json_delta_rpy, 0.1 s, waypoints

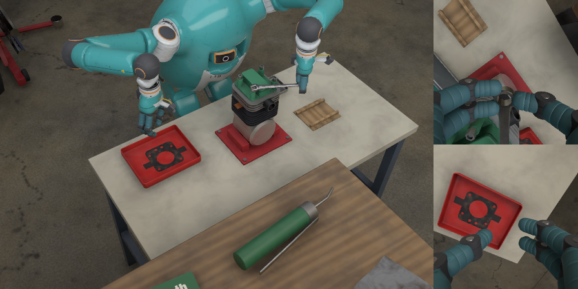R 391 -436 275, 0 -1 -100, 48 -88 1, 28, tips 0 -23 145, 12 22 147, -12 22 147. L 530 25 311, -7 10 -99, 76 -64 -11, 10, tips 0 15 130, 12 -12 131, -12 -14 131. Base. Camera 1367 -857 1374, -55 37 -75, 56 83 -1

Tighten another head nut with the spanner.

{"right": {"position": {"x": 0.9, "y": -0.7, "z": -0.6}, "rotation": {"roll": 0.1, "pitch": 0.1, "yaw": 0.0}, "thumb": {"thumb_x": 0.0, "thumb_y": 0.4, "thumb_z": 0.0}, "index": {"index_x": 0.0, "index_y": -0.4, "index_z": 0.0}, "middle": {"middle_x": 0.0, "middle_y": 0.1, "middle_z": -0.1}}, "left": {"position": {"x": 26.9, "y": -28.7, "z": -0.7}, "rotation": {"roll": -0.5, "pitch": -0.1, "yaw": -13.2}, "grip": 0.00, "thumb": {"thumb_x": 0.0, "thumb_y": -10.1, "thumb_z": -6.0}, "index": {"index_x": 0.0, "index_y": 10.2, "index_z": -4.6}, "middle": {"middle_x": 0.0, "middle_y": 14.1, "middle_z": -10.2}}, "base": {"forward": 0.1, "left": -0.2, "turn_left": 0.0}}
